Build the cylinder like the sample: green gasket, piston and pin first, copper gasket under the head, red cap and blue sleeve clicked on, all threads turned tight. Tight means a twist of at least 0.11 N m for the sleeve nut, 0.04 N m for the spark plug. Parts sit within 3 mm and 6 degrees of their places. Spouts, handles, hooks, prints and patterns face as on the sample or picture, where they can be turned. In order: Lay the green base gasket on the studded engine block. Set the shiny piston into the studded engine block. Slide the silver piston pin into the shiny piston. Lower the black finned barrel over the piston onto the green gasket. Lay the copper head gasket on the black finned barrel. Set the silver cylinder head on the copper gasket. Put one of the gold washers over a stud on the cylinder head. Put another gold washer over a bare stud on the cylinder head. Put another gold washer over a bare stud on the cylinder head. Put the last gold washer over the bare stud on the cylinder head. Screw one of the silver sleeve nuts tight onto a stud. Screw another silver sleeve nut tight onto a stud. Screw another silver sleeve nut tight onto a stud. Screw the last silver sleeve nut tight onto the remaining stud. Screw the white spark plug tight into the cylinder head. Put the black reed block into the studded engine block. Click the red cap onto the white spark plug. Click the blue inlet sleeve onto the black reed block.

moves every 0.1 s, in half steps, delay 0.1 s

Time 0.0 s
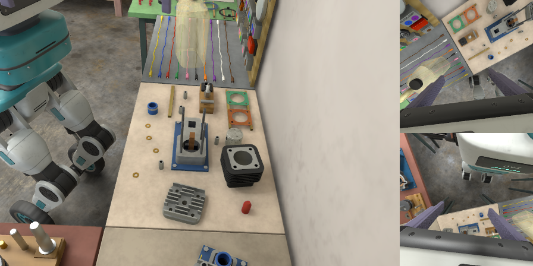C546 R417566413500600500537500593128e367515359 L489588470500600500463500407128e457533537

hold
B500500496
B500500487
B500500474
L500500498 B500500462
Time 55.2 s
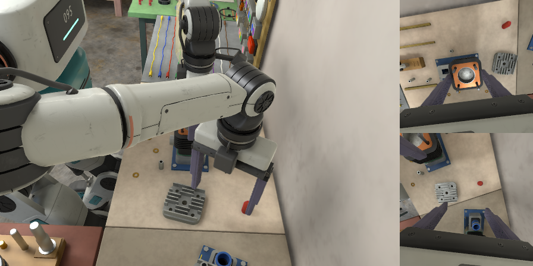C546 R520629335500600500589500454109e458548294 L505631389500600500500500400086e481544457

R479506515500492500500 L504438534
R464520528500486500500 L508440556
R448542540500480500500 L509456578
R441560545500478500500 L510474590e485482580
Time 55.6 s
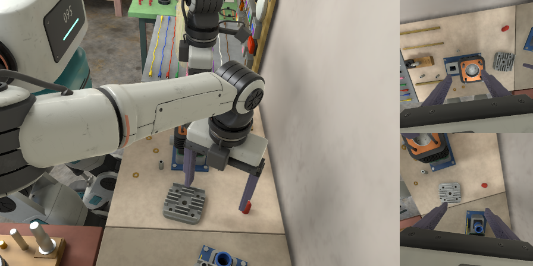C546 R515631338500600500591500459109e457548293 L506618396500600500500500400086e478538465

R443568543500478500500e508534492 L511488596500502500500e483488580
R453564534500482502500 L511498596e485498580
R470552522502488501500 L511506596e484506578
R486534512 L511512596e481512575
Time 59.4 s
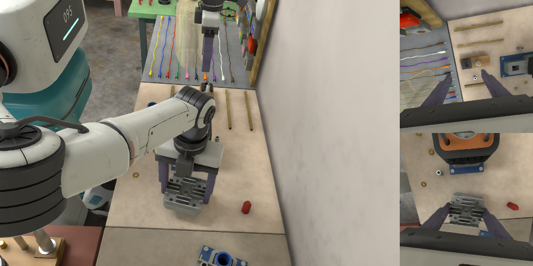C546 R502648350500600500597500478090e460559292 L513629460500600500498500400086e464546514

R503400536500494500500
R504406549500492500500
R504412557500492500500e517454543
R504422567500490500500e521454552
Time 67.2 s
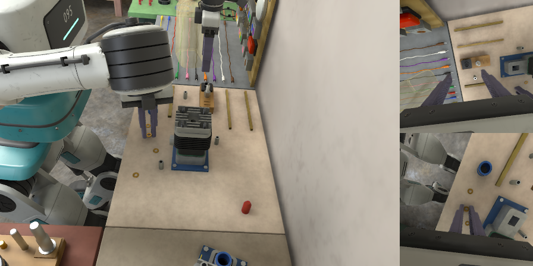C546 R474656403500600500597500526016e482553337 L513629460500600500498500400086e464546514

R512410497
R519408493e476456477
R529410491
R536414489
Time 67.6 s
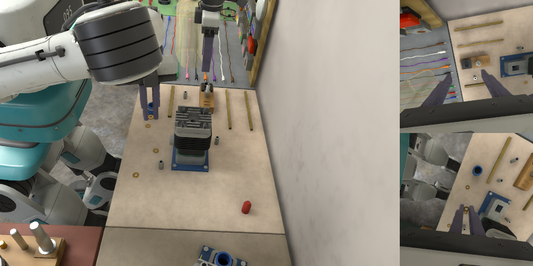C546 R477636402500600500597500526016e477544331 L513629460500600500498500400086e464546515

R550424486
R562436483
R567462479
R565486480
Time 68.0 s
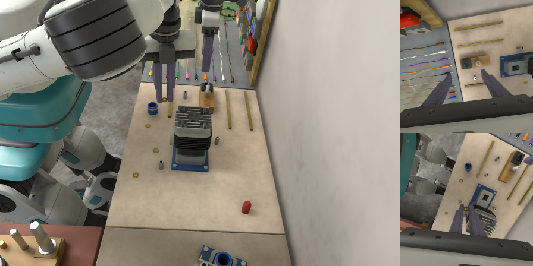C546 R487619399500600501597500526016e474540326 L513629460500600500498500400086e464546515

R546510487
R525524492
R510518498
R502506500
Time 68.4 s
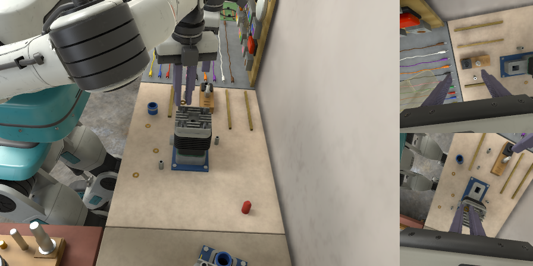C546 R498620396500600500597500526016e475543325 L513629460500600500498500400086e464546515

hold
hold
R500504500
R500508500
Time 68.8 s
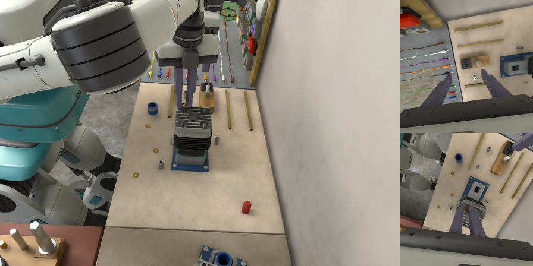C546 R498621396500600500597500526016e475543325 L513629460500600500498500400086e464546515

R500508500
R500508500
R500510500
R500508500
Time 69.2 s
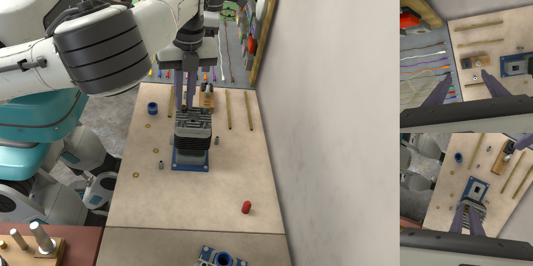C546 R498623396500600500597500526016e476544325 L513629460500600500498500400086e464546515

R500504500
hold
hold
R500500500500500500512
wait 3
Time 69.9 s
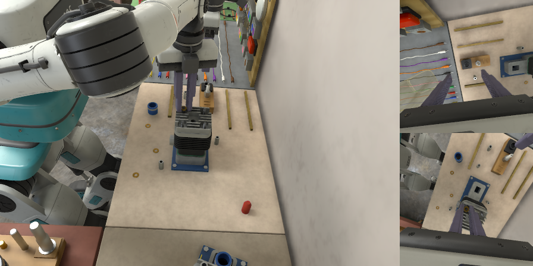C546 R498623396500600500597500526016e476545325 L513629460500600500498500400086e464546514

hold
hold
R498498500
R496482499500492500500e494486499
R491466498500478500500
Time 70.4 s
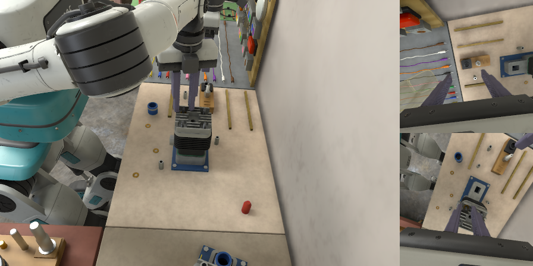C546 R498623396500600500597500526028e476545325 L513629460500600500498500400086e464546514

R480468495500458500500
R469478491500440500500
R467488492500432500500
R467500492498430500505
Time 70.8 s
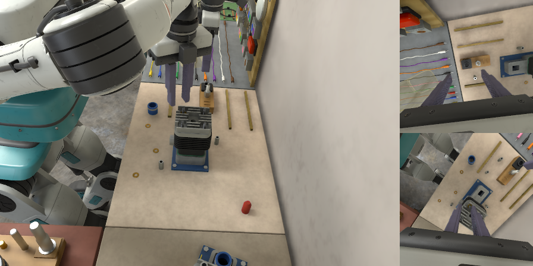C546 R494617395500600500584500554028e474543322 L513629460500600500498500400086e464546515

R467514492498430500500e501514487
R467528492500432502500e503518487
R469546491500434502500
R471566491500436500500
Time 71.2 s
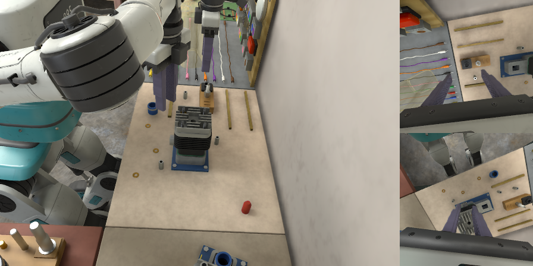C546 R486620393500600500545500589033e474546319 L513629460500600500498500400086e464546515

R476584494500448500500
R481596497500462500500
R489600497500476500500e516548506
R495594497500490500500e514542513
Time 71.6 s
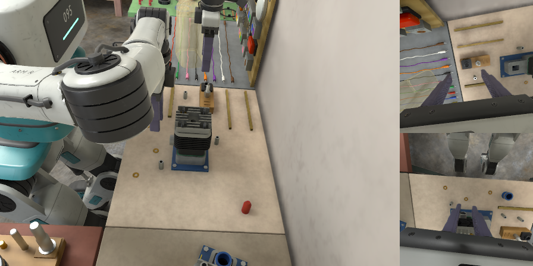C546 R481638391500600500506500600033e478556318 L513629460500600500498500400086e464546515

R498574499500496500500
R498550500
R500524500
R500508500
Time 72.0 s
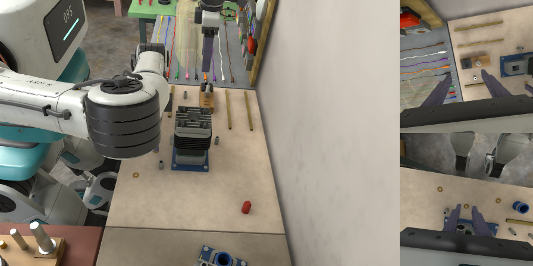C546 R480654391500600500500500600033e480565319 L513629460500600500498500400086e464546515

hold
hold
R502510500
R504520499500502500500
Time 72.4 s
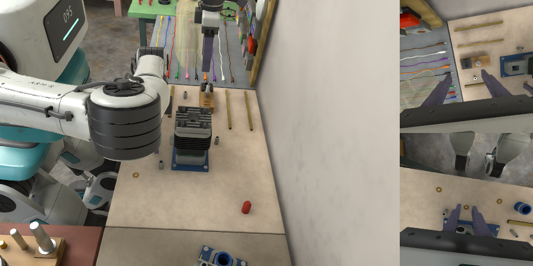C546 R480656391500600500500500600033e480565320 L513629460500600500498500400086e464546515

R502522500
R500518500
R500510500
R500504500
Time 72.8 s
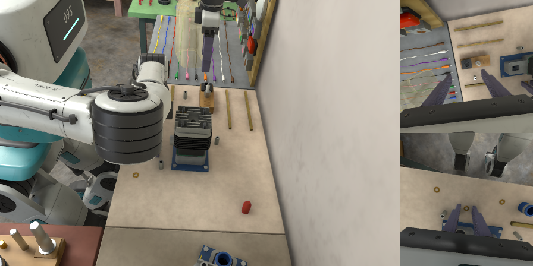C546 R480660391500600500501500600033e481568320 L513629460500600500498500400086e464546514

R500502500
R500502500500500500474
hold
hold
hold
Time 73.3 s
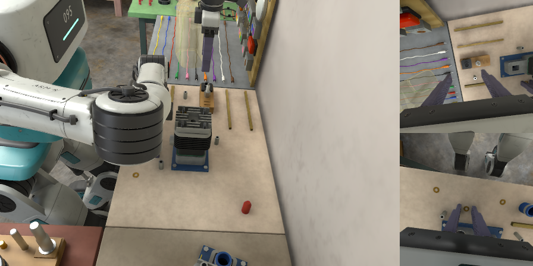C546 R480660391500600500501500600020e481568320 L513629460500600500498500400086e464546514

hold
hold
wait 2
R500482498
R500458498
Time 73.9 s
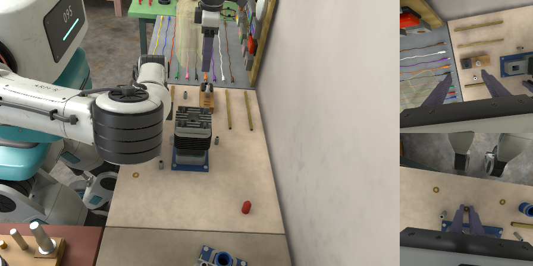C546 R480660391500600500501500600015e481568320 L513629460500600500498500400086e464546514

R500434500
R500418500
R502408500e485450491
R506406499e484448492
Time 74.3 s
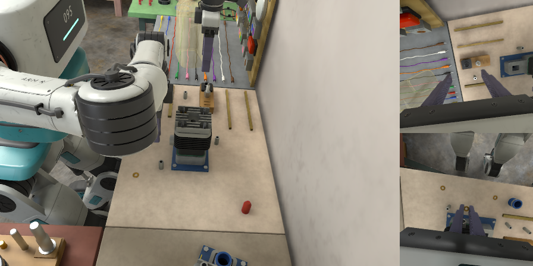C546 R480644391500600500501500600015e479561318 L513629460500600500498500400086e464546514

R513406495e481454490
R522410488e480462486
R538420480e482472484
R553434474
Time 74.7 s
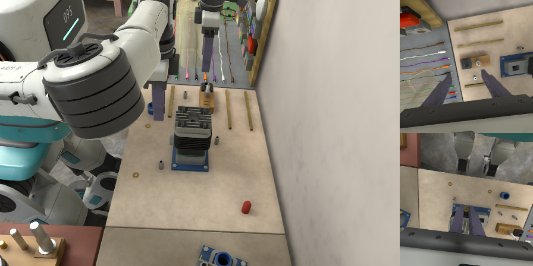C546 R484623389500600500501500600015e475551315 L513629460500600500498500400086e464546514

R559464471
R557492472
R540516480
R520528491
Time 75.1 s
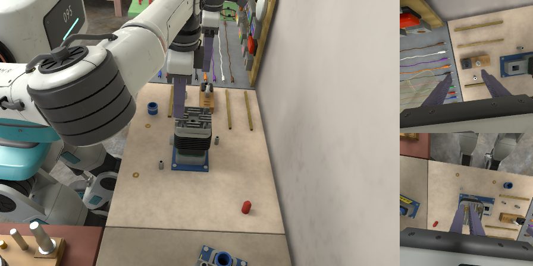C546 R496617383499600500501500600015e473550312 L513629460500600500498500400086e464546515

R507520496
hold
hold
hold
R500504500
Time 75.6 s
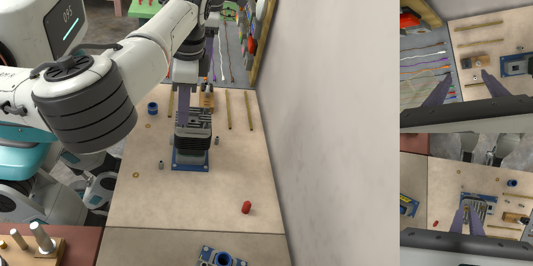C546 R498620382500600500501500600015e473552311 L513629460500600500498500400086e464546515

R500508500500498500500
R498510500
R498510500
R500510500
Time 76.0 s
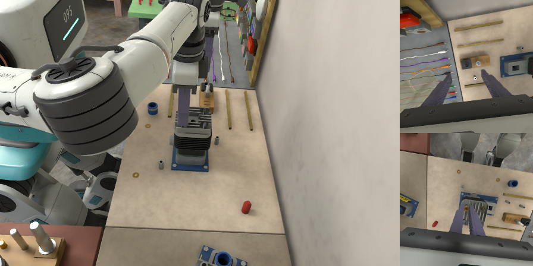C546 R498622382500600500500500600015e473553311 L513629460500600500498500400086e464546515

R502508500
hold
R500502500
hold
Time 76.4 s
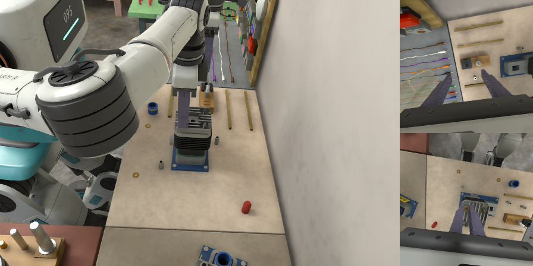C546 R498623382500600500500500600015e474553311 L513629460500600500498500400086e464546515

hold
R500500500500500500513
hold
hold
hold
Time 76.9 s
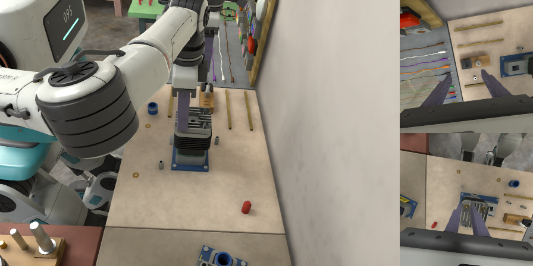C546 R498624382500600500500500600028e474554311 L513629460500600500498500400086e464546514

R500496500
R498478499
R493464498
R479468491
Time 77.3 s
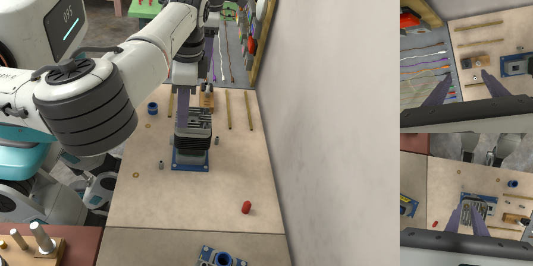C546 R498620382500600500500500600028e473553311 L513629460500600500498500400086e464546514

R463482484500500500505e481482480
R449512476
R438540472
R435562471
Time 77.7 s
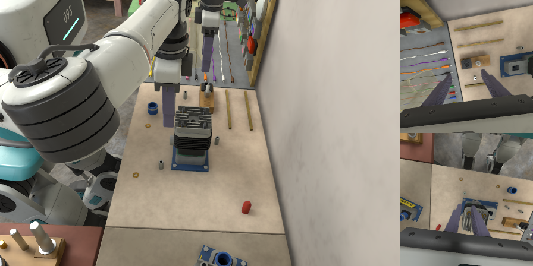C546 R488620378501600500500500600033e469550306 L513629460500600500498500400086e464546515

R439574472
R444580475
R451584477e495536481
R460588481e499534488
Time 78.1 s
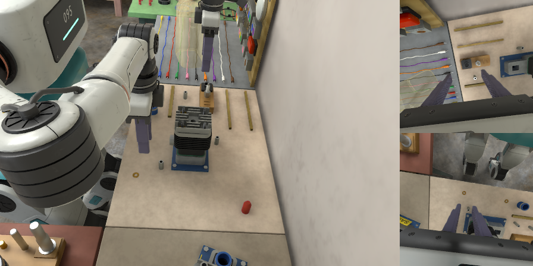C546 R475637372501600500500500600033e466557299 L513629460500600500498500400086e464546515

R470584487
R482568492
R491548496
R498524499
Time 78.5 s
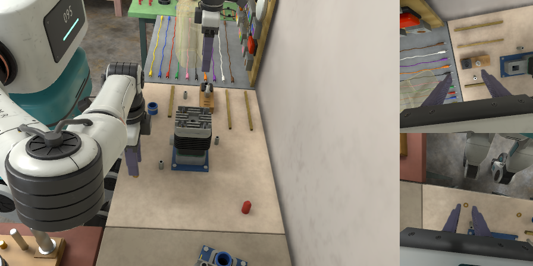C546 R469654369500600500500500600033e467566297 L513629460500600500498500400086e464546515

hold
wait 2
R500500500
R500506500
R502518500500502500500
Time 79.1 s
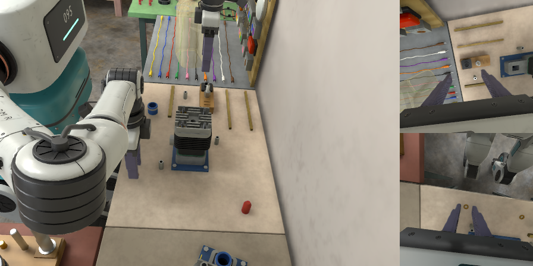C546 R469656369500600500500500600033e467567297 L513629460500600500498500400086e464546515

R502522500
R501520498
R502516500
R500510500
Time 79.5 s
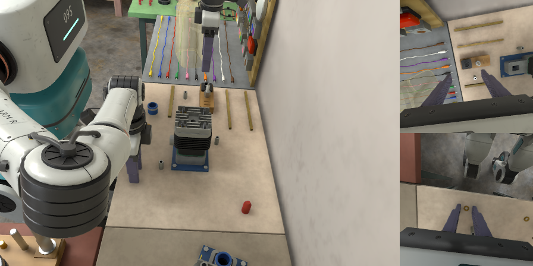C546 R470660369500600500501500600033e468570297 L513629460500600500498500400086e464546514

hold
R498504500500500500474
hold
R498502500
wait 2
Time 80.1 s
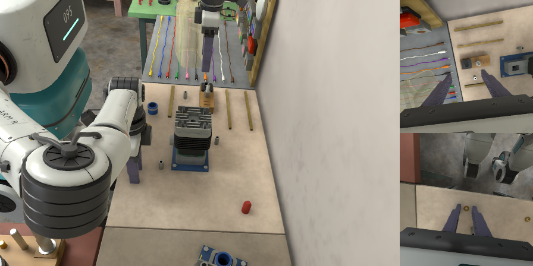C546 R470660369500600500501500600017e468571297 L513629460500600500498500400086e464546514

hold
R500502500
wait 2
R500482500
R500456500
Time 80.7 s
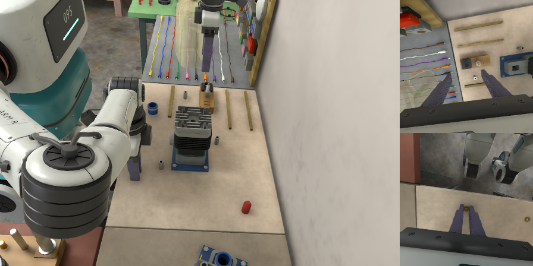C546 R470660369500600500501500600015e468571297 L513629460500600500498500400086e464546515

R506430501
R513414503e487448499
R523408509
R534406512
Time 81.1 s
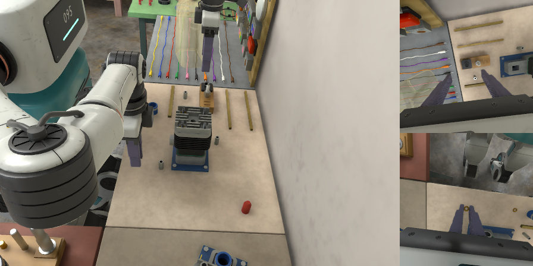C546 R472643370501600500501500600015e466562296 L513629460500600500498500400086e464546515

R545412514
R556418517
R567428523
R576440525e518470541
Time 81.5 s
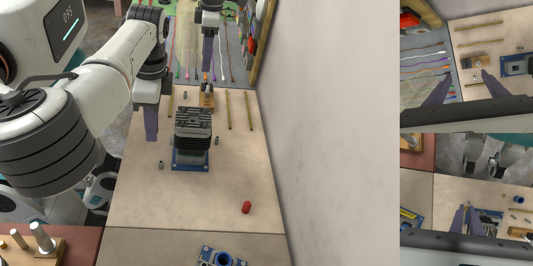C546 R483624373500600500501500600015e465554299 L513629460500600500498500400086e464546514

R585454526
R589468527
R587490528
R580510525
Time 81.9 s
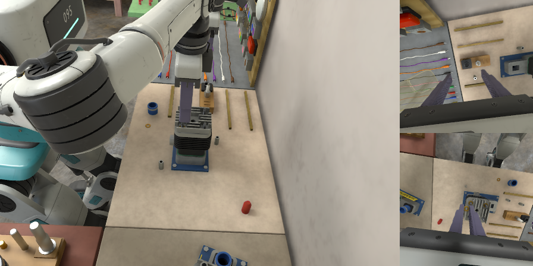C546 R501615379499600500501500600015e471550309 L513629460500600500498500400086e464546514

R553528516
R526536506
R511524501
hold
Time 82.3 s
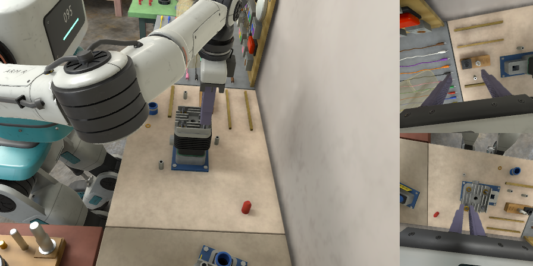C546 R511620382500600500501500600015e476553316 L513629460500600500498500400086e464546514

hold
hold
R500504500500498500500
R500508500
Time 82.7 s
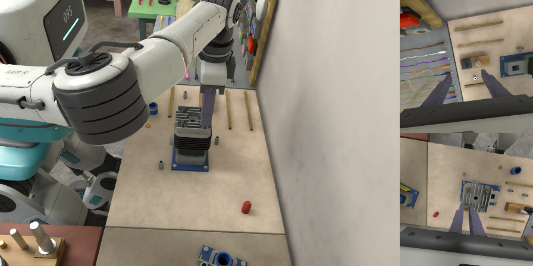C546 R512621382500600500501500600015e476554316 L513629460500600500498500400086e464546514

R500510500
R500508500
R500508500
R500508500
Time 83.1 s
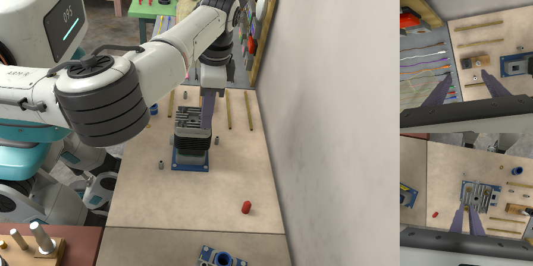C546 R512622382500600500500500600015e476554316 L513629460500600500498500400086e464546515

R500506498
hold
R500500500
hold
R500500500500500500512
R500500500
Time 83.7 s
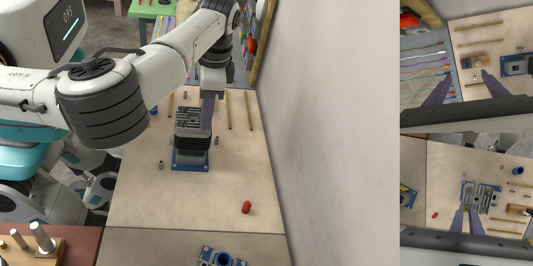C546 R512623382500600500500500600015e476555315 L513629460500600500498500400086e464546515

hold
hold
R498496500
R495480505e497484505
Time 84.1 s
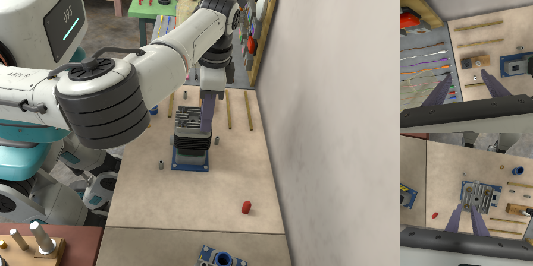C546 R512623382500600500500500600027e476555315 L513629460500600500498500400086e464546515

R486464512500500500505e496476509
R463464532e498474517
R439472552
R425488564
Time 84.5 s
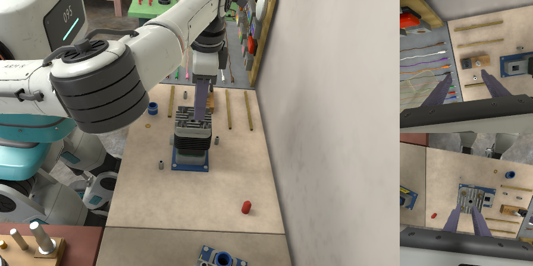C546 R506617387500600500500500600032e476551317 L513629460500600500498500400086e464546514

R420504567
R422522567
R425536562
R430552558e513504554
